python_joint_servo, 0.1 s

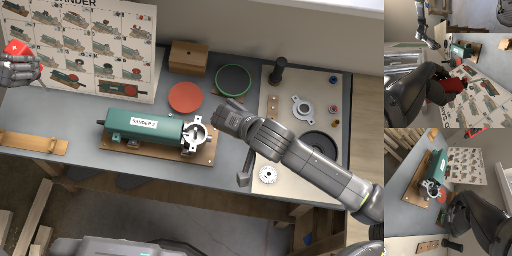R joints 91 54 -81 120 72 -56 -9, 477 -129 157, 40 -13 -91, 31 95 0, 0, tips 18 34 106, 19 53 108, 7 44 68, -10 41 61, -22 40 55. L joints 107 78 -91 86 139 -72 -119, 498 373 252, 67 -24 -71, 34 94 0, 36, tips 15 -21 124, 21 -72 125, 4 -72 125, -13 -72 121, -27 -88 110. Torso joints 258. Base. Camera 72 -94 1143, 36 5 -93, 16 -99 0
right.servo_j([1.588, 0.941, -1.421, 2.101, 1.258, -0.984, -0.163])
right.gripper.move(0.000)
right.move_thumb(0.018, 0.034, 0.106)
right.move_index(0.019, 0.053, 0.108)
right.move_middle(0.007, 0.044, 0.068)
right.move_ring(-0.010, 0.041, 0.061)
right.move_little(-0.022, 0.040, 0.055)
left.servo_j([1.875, 1.355, -1.583, 1.508, 2.430, -1.255, -2.078])
left.gripper.move(0.036)
left.move_thumb(0.015, -0.021, 0.124)
left.move_index(0.021, -0.072, 0.125)
left.move_middle(0.004, -0.072, 0.125)
left.move_ring(-0.013, -0.072, 0.121)
left.move_little(-0.027, -0.088, 0.110)
torso.move(0.258)
base.move(0.000, 0.000, 0.000)

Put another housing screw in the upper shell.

right.servo_j([1.596, 0.818, -1.437, 2.130, 1.188, -1.017, -0.051])
right.move_thumb(0.018, 0.036, 0.105)
right.move_index(0.019, 0.052, 0.107)
right.move_middle(0.006, 0.044, 0.069)
left.servo_j([1.878, 1.356, -1.581, 1.508, 2.430, -1.257, -2.076])
left.gripper.move(0.021)
left.move_thumb(0.017, -0.062, 0.108)
left.move_index(0.021, -0.048, 0.118)
left.move_middle(0.004, -0.057, 0.119)
left.move_ring(-0.012, -0.066, 0.120)
torso.move(0.257)
